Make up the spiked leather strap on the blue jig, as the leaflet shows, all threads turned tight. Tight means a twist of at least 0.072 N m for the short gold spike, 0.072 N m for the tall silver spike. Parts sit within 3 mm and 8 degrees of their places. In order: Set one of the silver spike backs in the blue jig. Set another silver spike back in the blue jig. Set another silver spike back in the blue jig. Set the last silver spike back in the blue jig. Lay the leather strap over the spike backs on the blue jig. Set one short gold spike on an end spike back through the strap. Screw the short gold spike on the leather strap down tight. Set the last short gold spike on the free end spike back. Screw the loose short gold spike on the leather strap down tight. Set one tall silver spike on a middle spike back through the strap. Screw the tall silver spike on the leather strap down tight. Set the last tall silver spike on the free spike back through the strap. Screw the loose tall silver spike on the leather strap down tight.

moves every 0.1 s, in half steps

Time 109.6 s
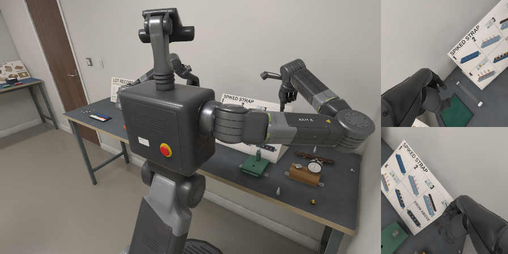C528 R601601476500600500536500593012t515528624i515566625m507543574r490541566l478539560e607580381 L500601549500600500422500437012t515472624i515434625m506456574r490460566l479461559e410589527

hold
hold
hold
hold
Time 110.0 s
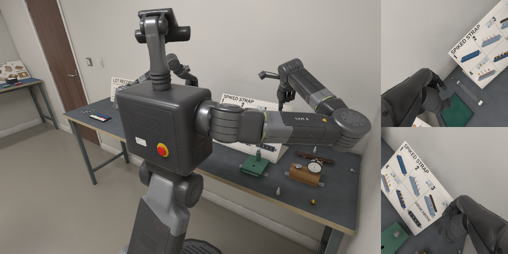C528 R600601476500600500536500593012t515528624i515566625m507543574r490541566l478539560e607580381 L499601550500600500422500437012t515472624i515434625m506456574r490460566l479461559e411589527

hold
hold
hold
hold
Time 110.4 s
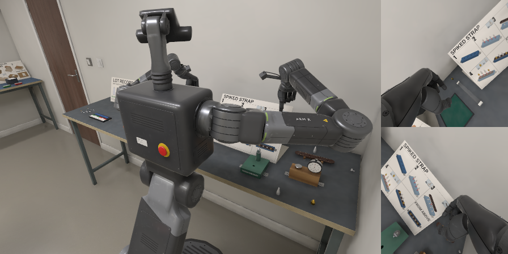C528 R600601476500600500536500593012t515528624i515566625m507543574r490541566l478539560e607580381 L499601550500600500422500437012t515472624i515434625m506456574r490460566l479461559e411589527

hold
R515510493499502494500
R534522486495504489500t500506501i500495501
R558538477491508479500t500505501
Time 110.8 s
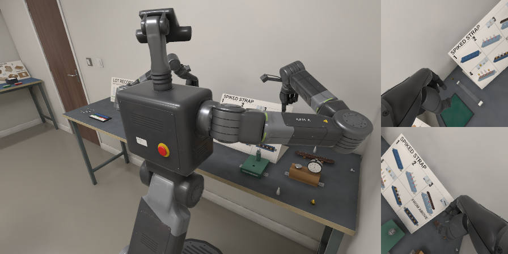C528 R604604475505600498537500593008t515530625i515564626m507543574r490541566l478539560e607580380 L499601550500600500422500437012t515472624i515434625m506456574r490460566l479461559e411589527

R575546471488508474500t500503499i500497499m500500499r500500499l500500499
R587552468488510472500t500502500i501497500m499500500r500499500l501500500
R589550468487510470500t500501500i500498500
R589548468485510471500t500503499i500496499m500500499r500500499l500500499
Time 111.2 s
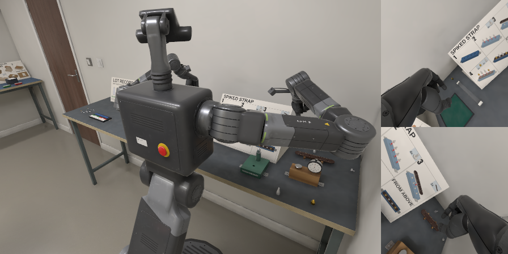C528 R622614469523597489544500590004t515533624i516560626m506543574r490540566l479539559e606582376 L499601550500600500422500437012t515472624i515434625m506456574r490460566l479461559e411589527

R591548467485510471500t500501500i500497500m500500501r500500501l500499500
R591548467485510471500t500501500i500499500r500500501l500499500
R589550468485510471500t500502500i500498500m500500499r500500499l500500499
R587550468483510471500t500503500i500499500m500501500r500501500l500501500e499510504
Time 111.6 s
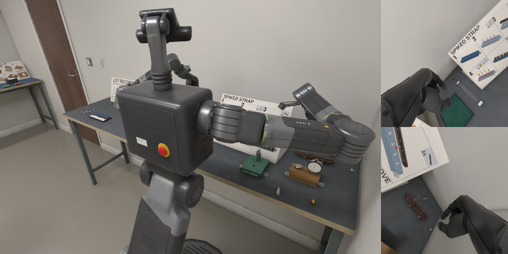C528 R641624463539589477550500587000t515535624i516557625m506543573r490540565l478539559e605585374 L499601550500600500422500437012t515472624i515434625m506456574r490460566l479461559e411589527

R587552468484510473500t500502499i501497499m500500499r500500499e499510506
R589552468486508476500t500501500i500500501m500500501r500500501
R588556470490506484500t500501500i500498500
R585558469496504491500t500502500i500498499m500500498r500500498l501500499
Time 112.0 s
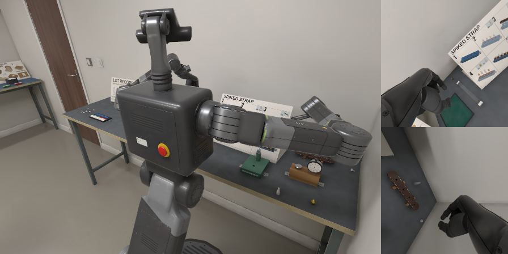C528 R659634457549581467554501584000t515537624i516555626m506543574r490540566l478540559e605587375 L499601550500600500422500437012t515472624i515434625m506456574r490460566l479461559e411589527

R583562469t500499500i500500499m500500501r500500501l501500500
R581568469t500500501i500502500m500500501r500500501
R576572473r500500501
R565582477
